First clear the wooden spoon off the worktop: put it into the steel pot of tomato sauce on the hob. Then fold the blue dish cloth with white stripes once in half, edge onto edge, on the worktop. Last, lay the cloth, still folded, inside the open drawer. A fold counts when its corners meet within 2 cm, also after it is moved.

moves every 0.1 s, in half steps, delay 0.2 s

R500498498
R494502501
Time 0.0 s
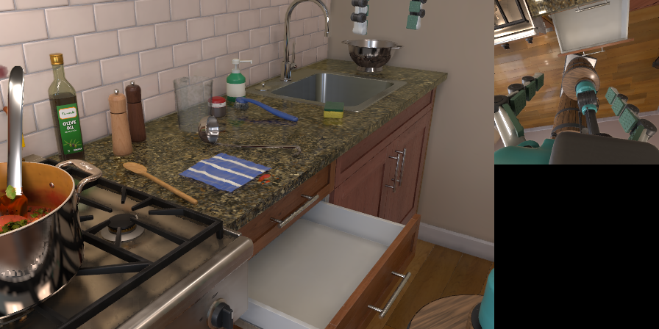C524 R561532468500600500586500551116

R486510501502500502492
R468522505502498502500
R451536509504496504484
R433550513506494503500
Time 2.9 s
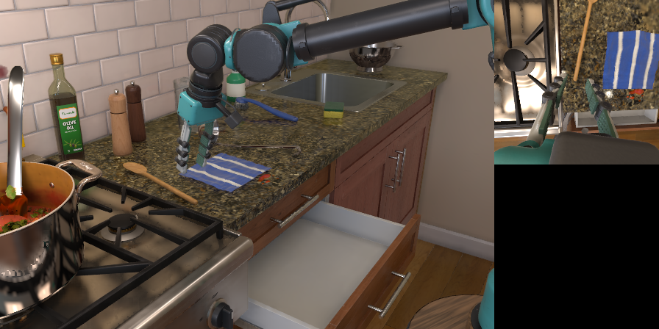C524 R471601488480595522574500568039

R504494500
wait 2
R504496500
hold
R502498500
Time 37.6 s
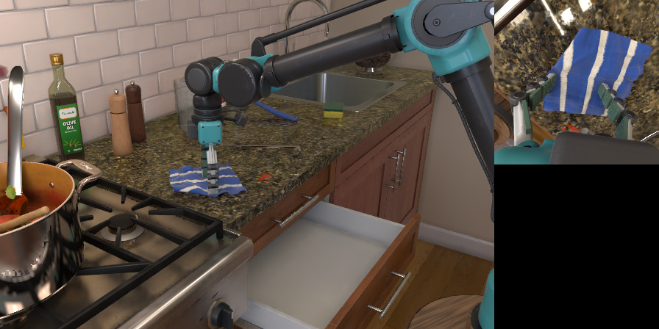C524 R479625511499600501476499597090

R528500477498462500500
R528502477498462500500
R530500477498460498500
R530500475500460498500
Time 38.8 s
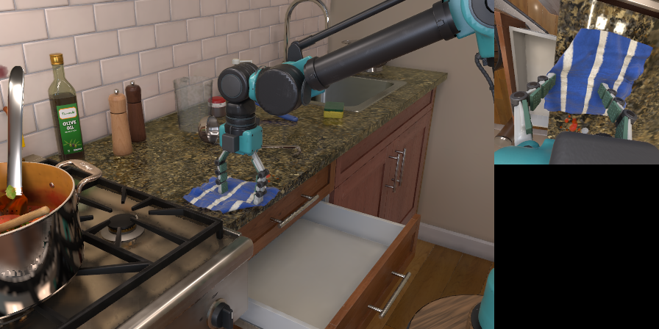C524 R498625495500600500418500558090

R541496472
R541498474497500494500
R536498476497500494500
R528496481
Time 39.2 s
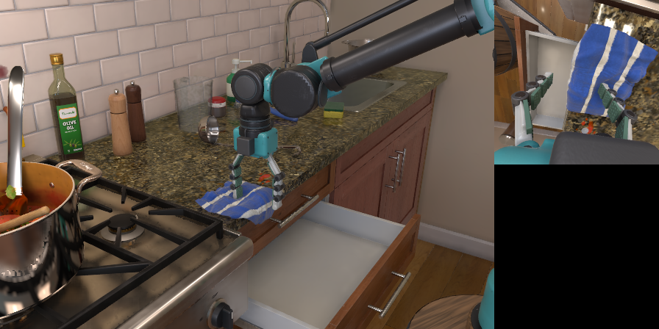C524 R507624488503600498418504558090

R517498488
R508498495498500498500
R502498498
hold
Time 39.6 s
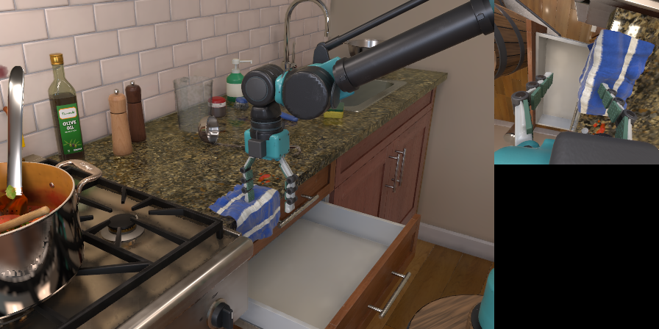C524 R512624485505600497418506558091

hold
hold
R491500507
R479500514
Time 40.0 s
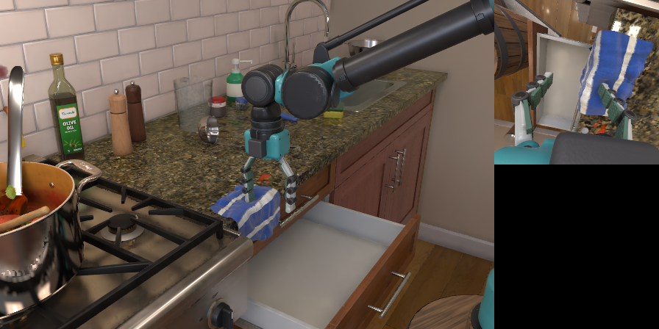C524 R512624485505600496418506558091

R470498521
R465498526
R461498528
R461498528
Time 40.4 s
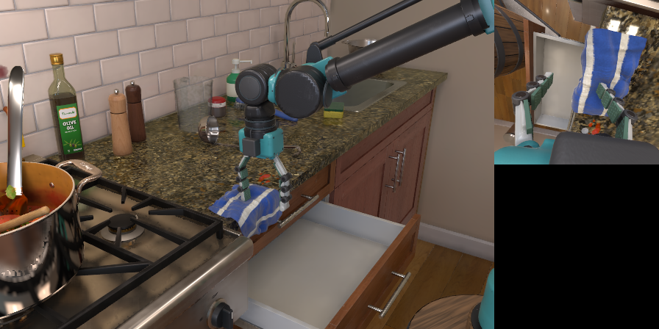C524 R509624487505600496418507557090

R463498528
R463500528
R465500526
R479498514
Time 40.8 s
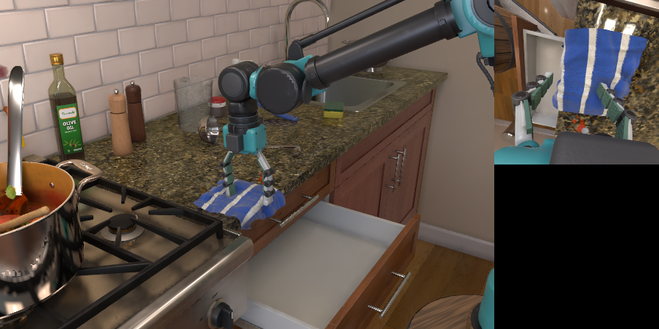C524 R500624493506600496418507557090

hold
hold
hold
hold
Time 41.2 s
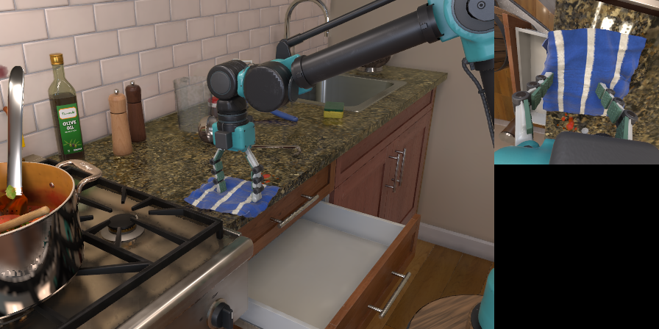C524 R495624497506600496418507557090

hold
R494496505498500498500
R485496512498502496500
R478496518498506498500
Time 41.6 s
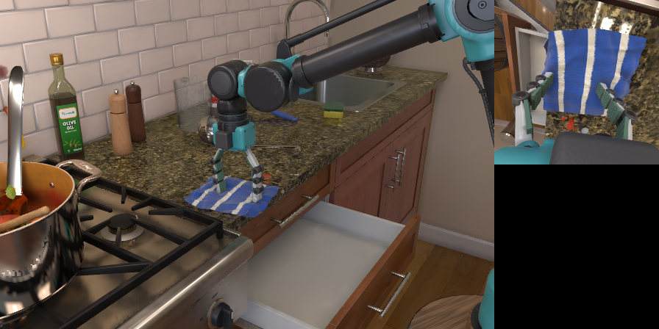C524 R495624497505600496418507557090

R474498523500508500500
R470498525500508500500
R470498523500508500500
R470498523500508500500
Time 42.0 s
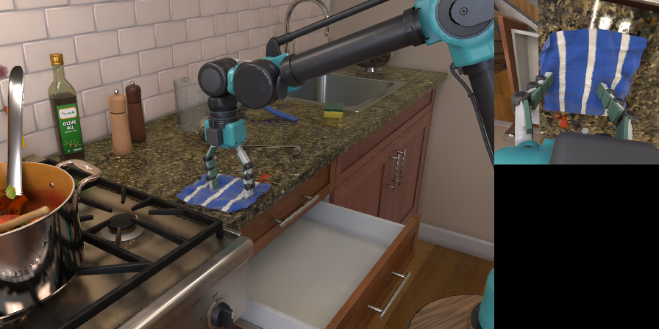C524 R490624501507600495421508561090

R472498523500508500500
R476498521500508500500
R484498516
R493498509500502500500
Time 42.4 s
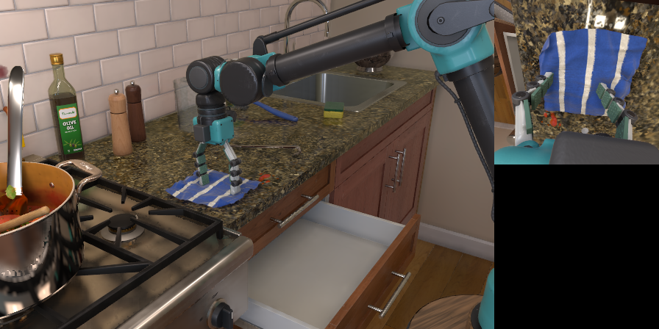C524 R483624507507600494425509565090

hold
hold
R502486498502502502500
R500472498502508502496
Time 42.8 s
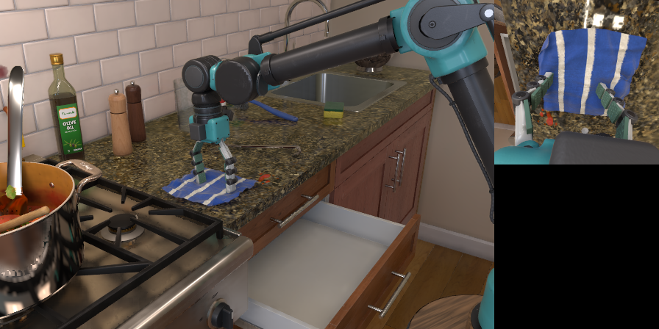C524 R481624508507600494426509567090

R500456500504518504500
R498450500504526504490
R496458500504532504500
R492472501502534502484
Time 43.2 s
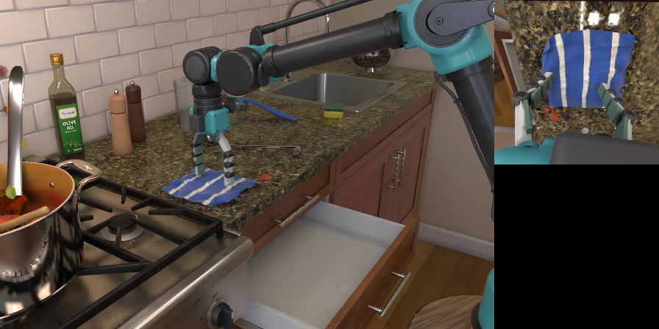C524 R481617508504600496432506573090

R492480501502536502500
R492484501502536500493
R494484503502536500500
R492486503500536500493
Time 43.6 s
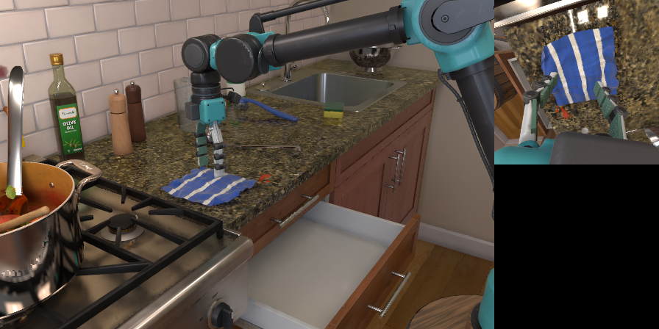C524 R479612509503600497453504588073

R492484501500536502500
R494484501502536502493
R494486501502536500500
R494486501502536500493
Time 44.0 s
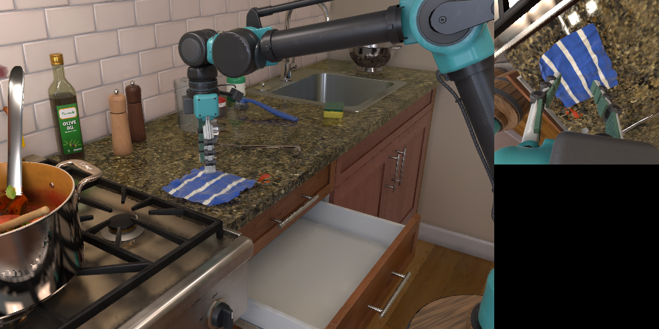C524 R477609509501600497479503598061

R492486503502536500500
R492484503502536502493
R492486501502536502500
R494486501502536500493
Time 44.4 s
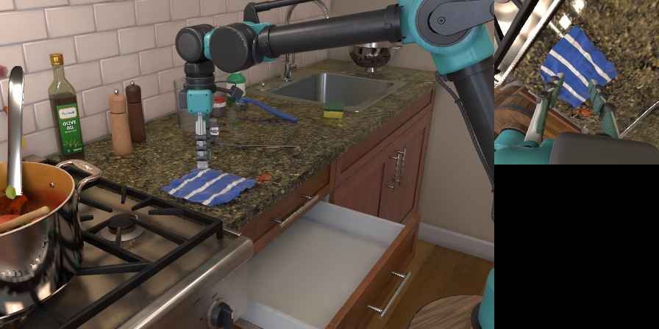C524 R475607510501600498506502600048

R492484501500536500500
R492484501500536502493
R492484501502536502500
R494484503502536500495
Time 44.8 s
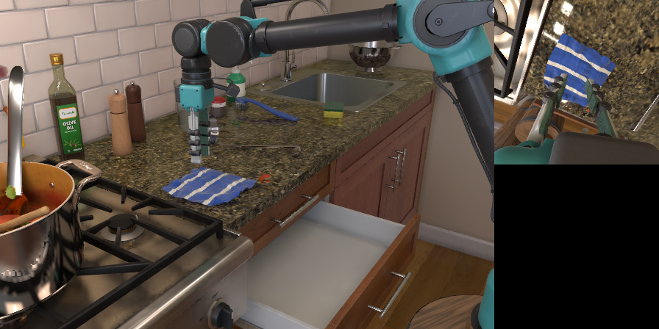C524 R473604510500600499533501594036

R494486501502530500500
R496490500500524500500
hold
R502496500500504500500
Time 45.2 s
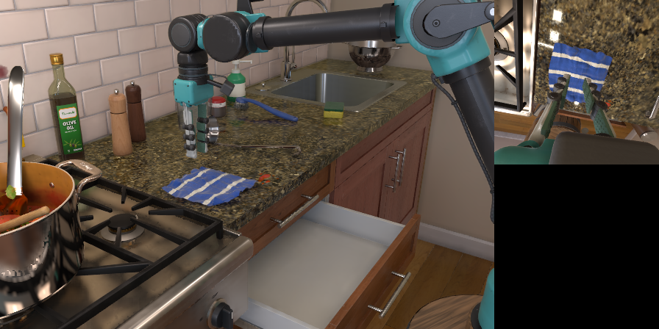C524 R471602511500600500554500584028

hold
hold
R506500495500492502500
R507504491500482500500
